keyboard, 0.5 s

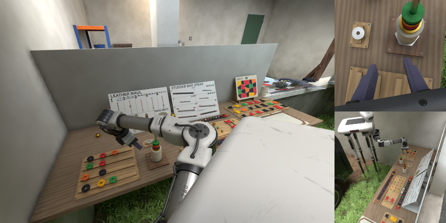R -154 483 501, 36 88 30, 64 -1 -77, 44. Base. Head -51 30. Camera 1391, 0 50 87, 100 0 0

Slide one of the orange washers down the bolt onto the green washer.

> a104 f48 w34
